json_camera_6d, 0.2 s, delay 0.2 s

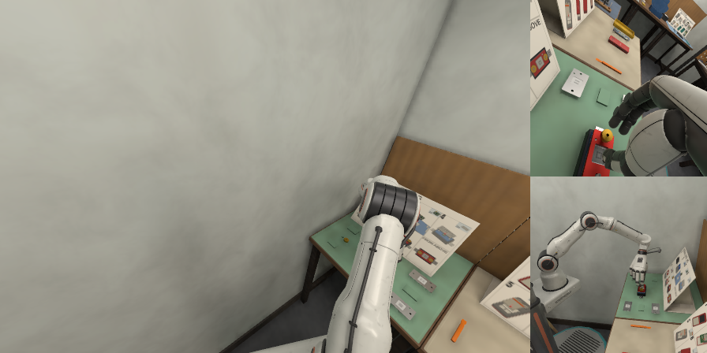R 522 337 826, 0 85 53, 35 50 -79, 36, tips 21 38 176, 34 95 178, 9 95 178, -14 57 94, -31 55 85. Base. Camera 840, 0 -83 -56
{"arm": {"position": [0.522, 0.337, 0.826], "rotation": [0.936, -0.191, 0.295, 0.352, 0.497, -0.793], "gripper": 0.036, "thumb": [0.021, 0.038, 0.176], "index": [0.034, 0.095, 0.178], "middle": [0.009, 0.095, 0.178], "ring": [-0.014, 0.057, 0.094], "little": [-0.031, 0.055, 0.085]}, "base": [0.000, 0.000, 0.000]}

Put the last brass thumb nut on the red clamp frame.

{"arm": {"position": [0.511, 0.330, 0.835], "rotation": [0.551, -0.461, 0.696, 0.834, 0.280, -0.475], "gripper": 0.036, "thumb": [0.021, 0.039, 0.176], "index": [0.034, 0.095, 0.178], "middle": [0.009, 0.095, 0.178], "ring": [-0.014, 0.057, 0.094], "little": [-0.030, 0.056, 0.084]}, "base": [0.000, 0.000, 0.000]}
